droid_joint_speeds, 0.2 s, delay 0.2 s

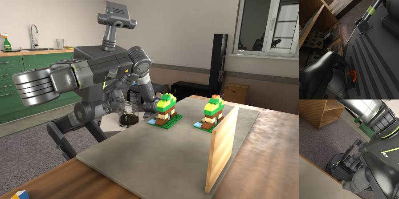R joints 111 49 -80 114 133 -115 -107, 360 -219 845, 0 0 -100, -100 -7 0, 41, tips 15 19 124, 24 74 125, 6 75 125, -10 40 66, -21 39 60. L joints 26 21 -84 71 27 -14 -17, 208 4 257, 0 0 -100, -17 99 0, 1, tips 18 -33 106, 19 -55 108, 6 -44 74, -10 -40 66, -22 -39 60. Torso joints 108. Base. Camera 880 -691 1117, -57 76 -31, 80 60 1

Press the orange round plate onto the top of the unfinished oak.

[0.00, 0.00, 0.00, 0.00, 0.00, 0.00, 0.00, 0.57, 0.000, 0.000, 0.000, 0.000, 0.000, 0.000, 0.000, 0.000, 0.000, 0.000, 0.000, 0.000, 0.000, 0.000, 0.000, -0.01, 0.04, 0.01, 0.05, -0.01, 0.00, 0.00, 0.72, -0.003, 0.017, 0.000, -0.006, -0.025, -0.005, 0.000, 0.000, 0.000, 0.000, 0.000, 0.000, 0.000, 0.000, 0.000, 0.000, 0.000, 0.000, 0.00]
